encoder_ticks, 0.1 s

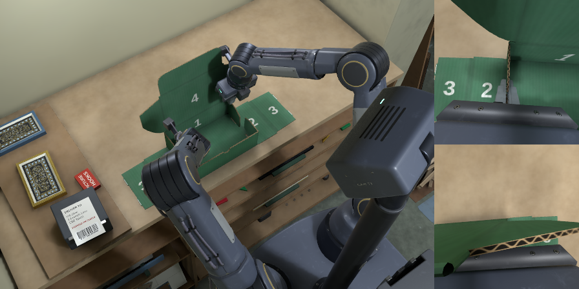R joints -17 37 1 84 -29 54 30, 567 -106 87, 25 1 -97, 2 -100 0, 0. L joints -13 34 4 111 -67 29 69, 515 115 18, 45 0 -89, -1 -100 0, 3. Torso joints 425. Base. Camera -183 433 1239, 46 -30 -83, -55 -83 -1
1858,2474,2055,3003,1718,2658,2390,0,1905,2431,2097,3310,1287,2383,2831,3,425,0,0,2048

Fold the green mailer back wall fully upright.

1860,2464,2060,2985,1728,2692,2374,0,1897,2450,2069,3321,1243,2353,2870,0,424,0,0,2048
